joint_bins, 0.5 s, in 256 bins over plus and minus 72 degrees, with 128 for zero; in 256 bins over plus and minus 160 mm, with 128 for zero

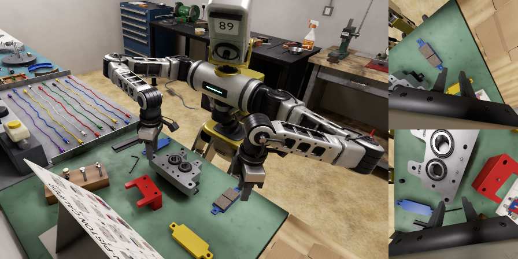R joints 100 22 -93 104 -81 88 -40, 391 -34 107, 0 0 -100, 85 52 0, 40. L joints 93 75 -76 121 99 -103 2, 349 310 147, 0 0 -100, 72 70 0, 28. Torso joints 361. Base. Camera 809 505 664, -63 -54 -56, -67 74 6

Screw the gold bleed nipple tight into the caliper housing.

126 140 130 102 125 135 48 61 128 128 128 128 128 128 128 66 128 128 128 128
